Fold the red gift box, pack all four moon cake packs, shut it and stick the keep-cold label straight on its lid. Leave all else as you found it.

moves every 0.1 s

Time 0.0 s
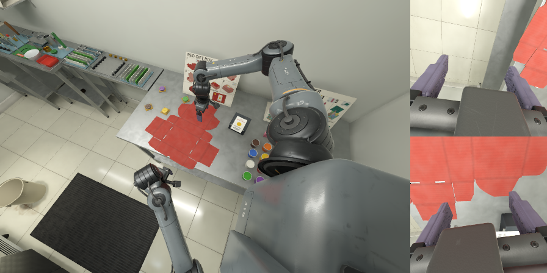C565 R493676373500600500536500593094e559578365 L448671269500600500537500593094e484644191 E432565

hold
R500497500 L500497500
R500490500e500491500 L500490500e500491500
R500482500e500482500 L500482500e500482500
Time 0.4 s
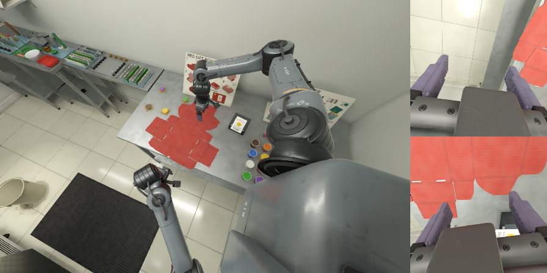C565 R493676373500600500536500593094e559579365 L448670269500600500537500593094e484645192 E432565

R499477501e500478500 L500477501e500478500
R500477500e500479500 L500477500e499479501
R500480500e500480500 L500480500e500480500
R500487500e499484500 L500487500e501482499
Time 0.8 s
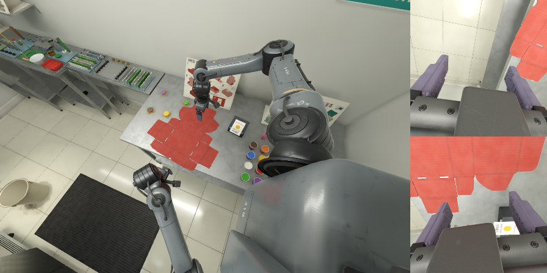C565 R493675373500600500536500593094e559579365 L448670269500600500537500593094e484645192 E432565

hold
hold
hold
hold
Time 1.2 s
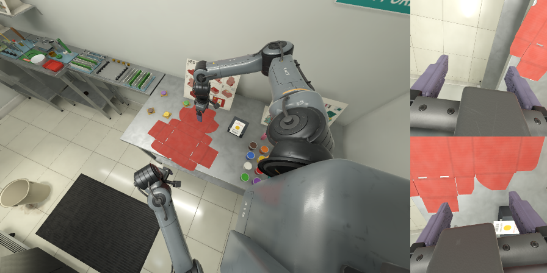C565 R493676373500600500536500593094e559579365 L448671269500600500537500593094e484644191 E432565

hold
B500500499
B502502495
R500500500 B505505490
B508507483
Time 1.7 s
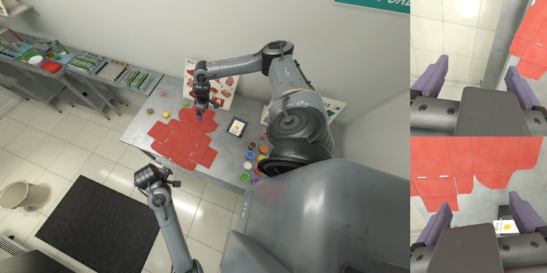C565 R493676373500600500536500593094e559578365 L448671269500600500537500593094e484644191 E432565

B511509477
B513512471
B516515465
B519517459
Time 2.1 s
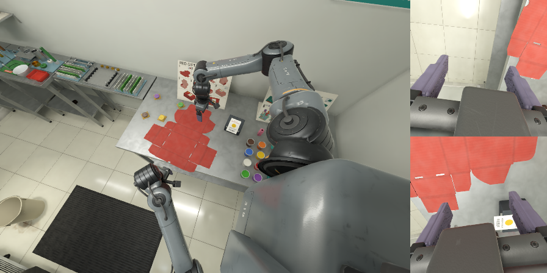C565 R493676373500600500536500593094e559578365 L448671269500600500537500593094e484644191 E432565

B522519453
B524520448
B526522444
B528524440
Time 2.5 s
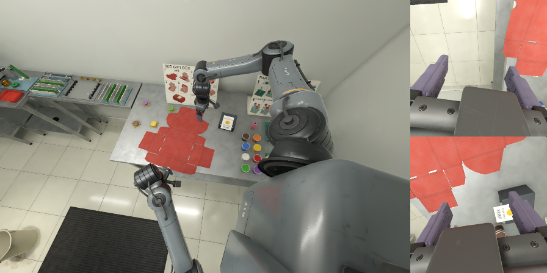C565 R493676373500600500536500593094e559578365 L448671269500600500537500593094e484644191 E432565

B530526435
B533527431
B534528428
B536529425
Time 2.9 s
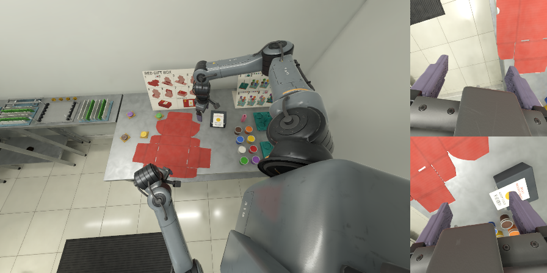C565 R493676373500600500536500593094e559578365 L448671269500600500537500593094e484644191 E432565

B537530422
B538531420
B538532419
B539532418
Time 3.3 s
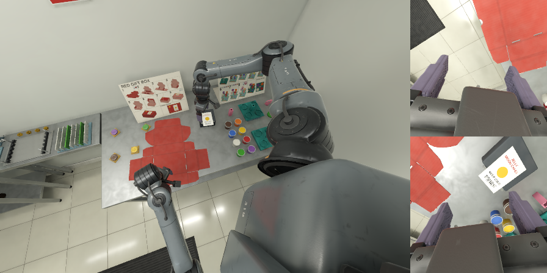C565 R493676373500600500536500593094e559578365 L448671269500600500537500593094e484644191 E432565

B540532417
B540532416
B540532416
B539532417
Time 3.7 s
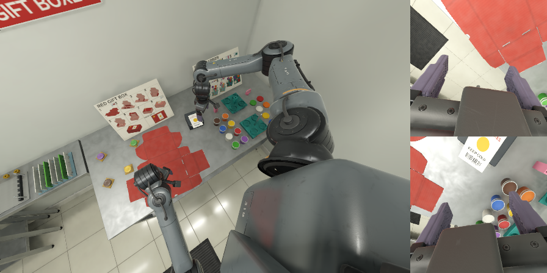C565 R493676373500600500536500593094e559578365 L448671269500600500537500593094e484644191 E432565

B538531419
B538531421
B537530423
B536529424
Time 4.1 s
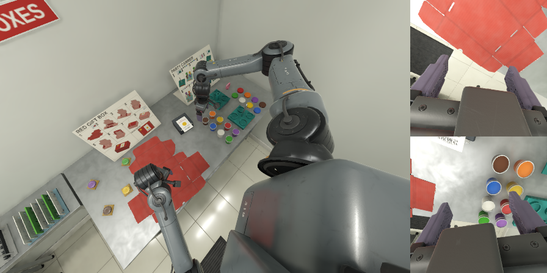C565 R493676373500600500536500593094e559578365 L448671269500600500537500593094e484644191 E432565

B534528428
B532527431
B530526435
B529524439
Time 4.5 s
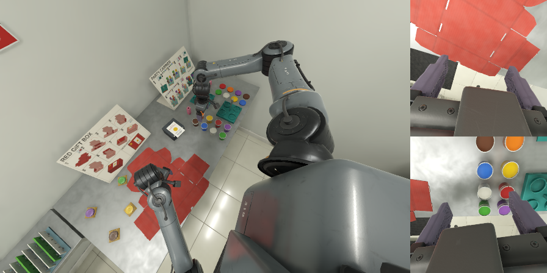C565 R493676373500600500536500593094e559578365 L448671269500600500537500593094e484644191 E432565

B527522443
B524521448
B521519454
B518517459
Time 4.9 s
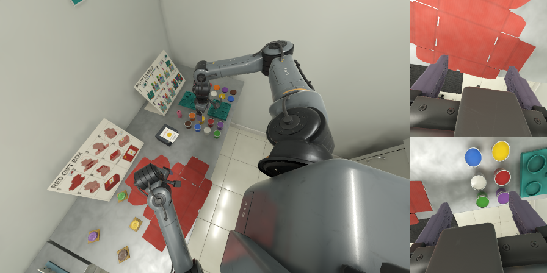C565 R493676373500600500536500593094e559578365 L448671269500600500537500593094e484644191 E432565

B516514464
B514512470
B511510477
B508507483
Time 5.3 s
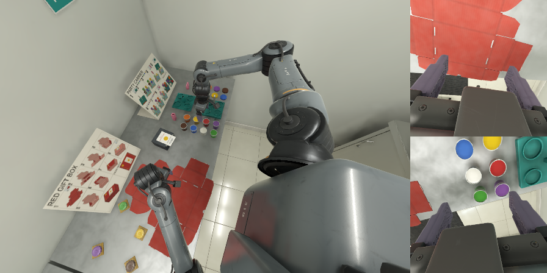C565 R493676373500600500536500593094e559578365 L448671269500600500537500593094e484644191 E432565

B505504489
B502502495
hold
hold
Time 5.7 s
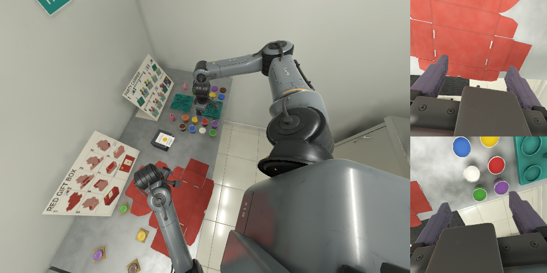C565 R493676373500600500536500593094e559579365 L448671269500600500537500593094e484644191 E432565

hold
hold
hold
E504500
E522500
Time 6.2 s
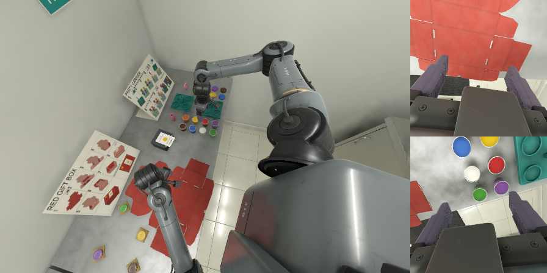C565 R494676373500600500537500593094e561579365 L448671270500600500538500593094e484644191 E432565

E551501
E584501
E613501
E634502
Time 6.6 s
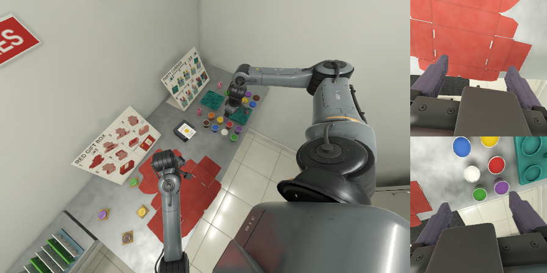C565 R544676365500600500569500573094e603578332 L464671285500600500569500573094e468644199 E453565

E645502
E644502
E631502
E607501
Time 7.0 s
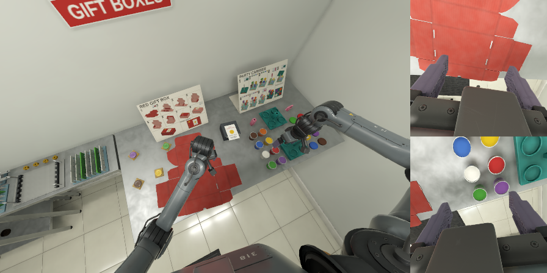C566 R609676314500600500598500520094e639578254 L498671295500600500598500520094e452644222 E489566

E575501
hold
hold
hold
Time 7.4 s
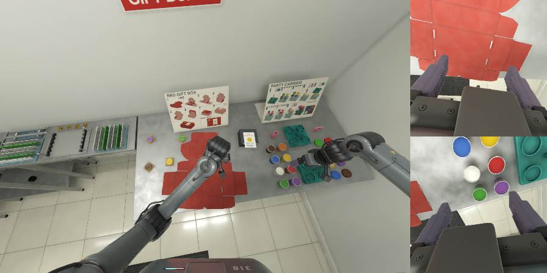C566 R622676290500600500600500501094e639578226 L509671293500600500600500501094e450644231 E500566

hold
hold
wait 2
R479507489500492504460 L490504494508499494500
R458514478501484507460 L480508487516498489500
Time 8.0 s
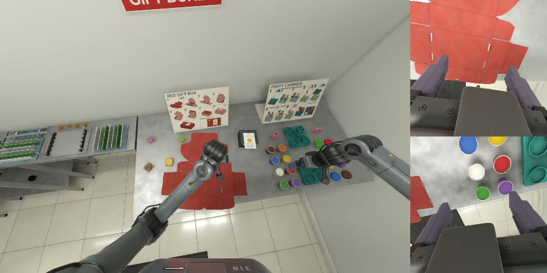C566 R619677289498600500600502505094e639578224 L508671293504600505600496501094e447645228 E500566

R448518471501482509460 L474510480519498488500
R451516473501482509500 L477508483520501488500
R453515475502482508460 L478508486524509490500
R451516474503482507460 L477508484528517493500
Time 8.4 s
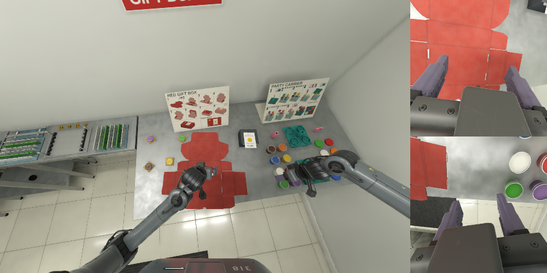C566 R595685275485599500592514536050e640579222 L496676285524589539597479488094e421648207 E500566

R450517474503482506460 L477508483527520497500
R451517475504482504460 L478508484524521500500
R452516476504482502472 L477508486521522502500e442469492
R452516474503482501500 L478509483519522504500e453469488
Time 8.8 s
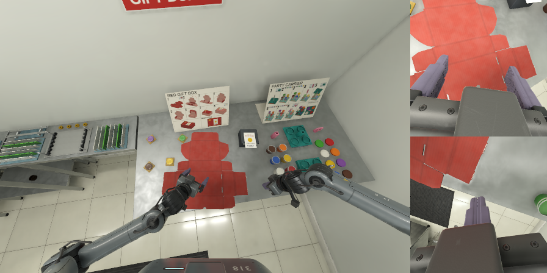C566 R576692265480598500580516558000e638586223 L487678278538574556589488456094e389636202 E500566

R452517473503482501500 L478508484519521505500
R453516475504482500500 L477508485519521505500
R453517474504482500500e484531512 L477508484517522505500
R451517475504482500500 L477508484514522507500
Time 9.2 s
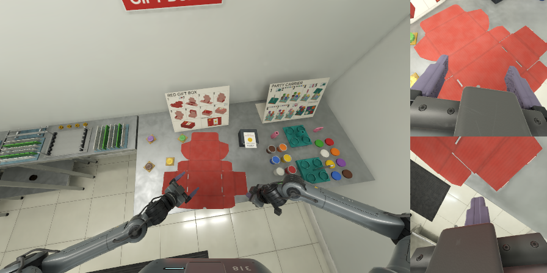C566 R552700252479598500558512581000e632599227 L476682270553560559566514426094e372621200 E500566

R452517476504482498500 L478508485510523509500
R453517475503482497500 L478508485505524510500
R453518476503482495500 L477508486501525511500
R453520477503482494500 L478508485499526512500
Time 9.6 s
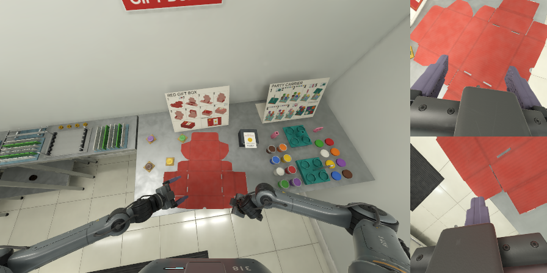C566 R533707243484599500537506593000e618617233 L468686264562564545537527411094e361607206 E500566

R454522477502482493500 L478508485497527511500
R455524477502482492500e440538516 L481510489494526509500
R456527480502481492500 L497519511492516508500
R461527483501483492500 L517528534491505507500
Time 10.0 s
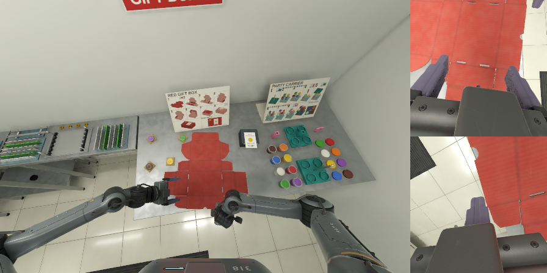C566 R511720232497600500506500600000e593634240 L462693264562577517500521402094e360603214 E500566

R478517489500490494500 L529531544491500507500
R493505496 L529531545492499507500
R501500500500499500500 L530533544492499507500
L530535539492499507500
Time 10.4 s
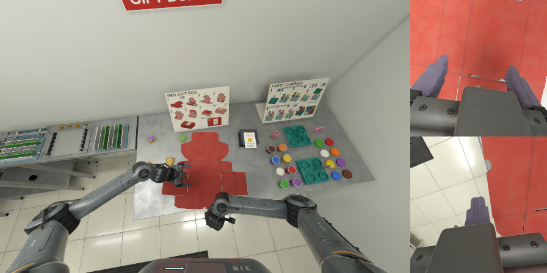C566 R507722230500600500500500600000e582638240 L473706281555583508500510400094e379623232 E500566

L531539528492499508500
R500500500 L531540515493500507500
L521525505496500504500
L506508502
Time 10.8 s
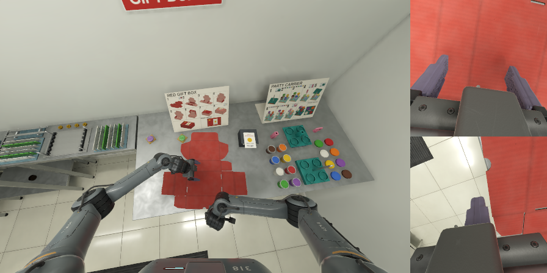C566 R507722230500600500500500600000e583638240 L486721289548588500499500400094e399631245 E500566

hold
hold
R500506500 L500514500
R498511500 L498528500
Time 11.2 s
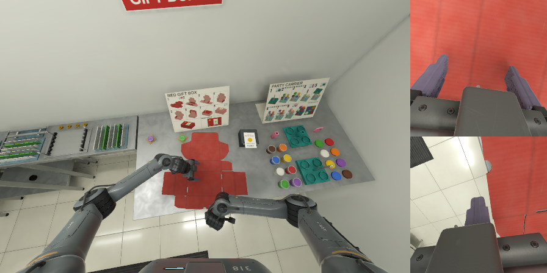C566 R507724230500600500500500600000e583638240 L485725289547588500500500400094e400632245 E500566

R498511500 L498525499
R499509501 L499516500
R500507501 L500511500
R500505500 L500509500
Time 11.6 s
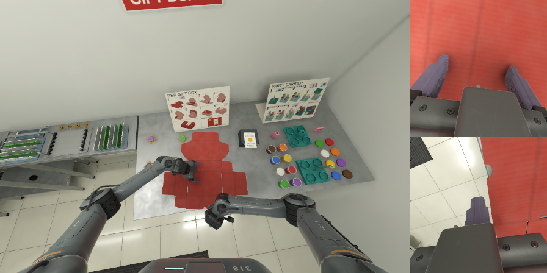C566 R506728230500600500500500600000e582638241 L485731289548588500500500400094e404633244 E500566

L500509500500500501500
hold
hold
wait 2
R502499500
